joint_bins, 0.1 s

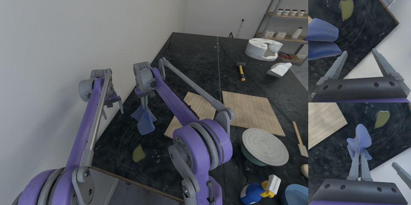R joints 6 20 88 1 82 -6, 524 -230 218, 0 0 -100, 0 100 0, 5. L joints -23 35 80 -3 83 23, 552 -57 214, 0 0 -100, 0 100 0, 80. Torso joints 286. Camera 31 -37 767, 64 -33 -70, -46 -89 0

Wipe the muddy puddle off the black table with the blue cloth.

127 123 130 128 128 129 0 128 128 128 128 128 128 255 128
